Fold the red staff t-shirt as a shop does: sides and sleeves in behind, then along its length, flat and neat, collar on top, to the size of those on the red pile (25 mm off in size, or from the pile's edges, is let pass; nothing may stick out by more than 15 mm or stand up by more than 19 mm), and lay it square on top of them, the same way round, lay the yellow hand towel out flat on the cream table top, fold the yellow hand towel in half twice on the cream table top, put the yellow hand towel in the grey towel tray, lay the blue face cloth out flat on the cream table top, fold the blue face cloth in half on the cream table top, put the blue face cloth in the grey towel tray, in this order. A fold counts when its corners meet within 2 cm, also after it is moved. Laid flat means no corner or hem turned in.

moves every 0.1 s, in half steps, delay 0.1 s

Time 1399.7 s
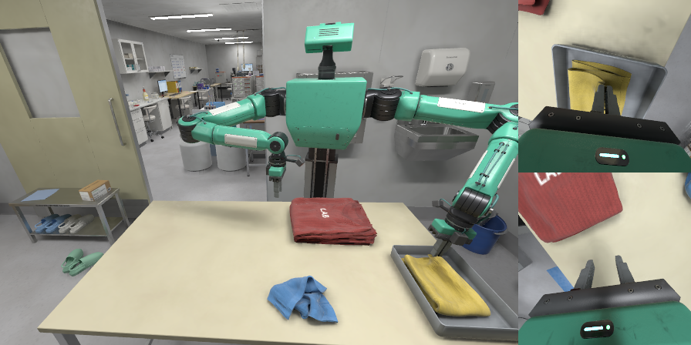C525 R514618457500600500472500404041e428554489 L645651401477597502597523493004e717548452

L506520504499500511500
L508520506500500506500
L512518505
L514516504
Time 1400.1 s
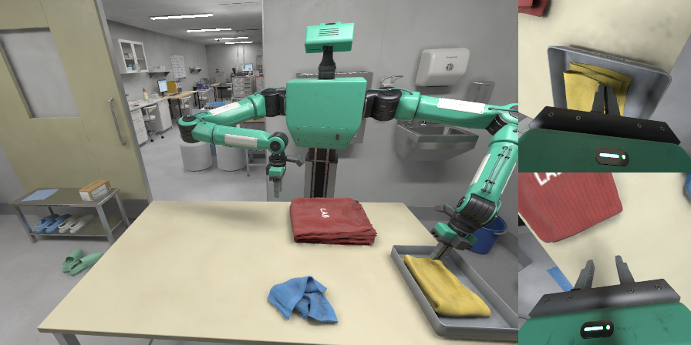C525 R514618457500600500472500404041e428554489 L647656402469595503595531493004e717549453

L514512504
L511508503
L509504501
L503502503
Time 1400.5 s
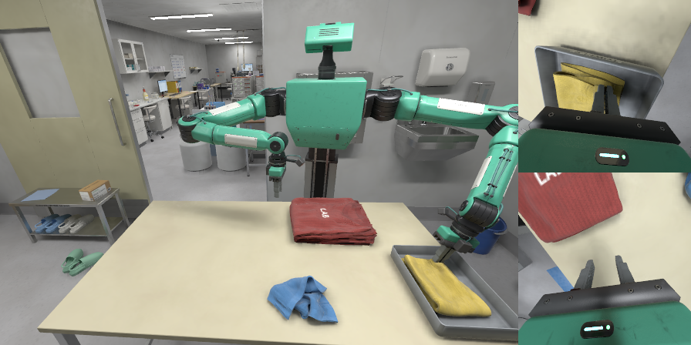C525 R514618457500600500472500404041e428554489 L650659402469595503595531493004e718549454

hold
L499498503
hold
L499498503499500498510
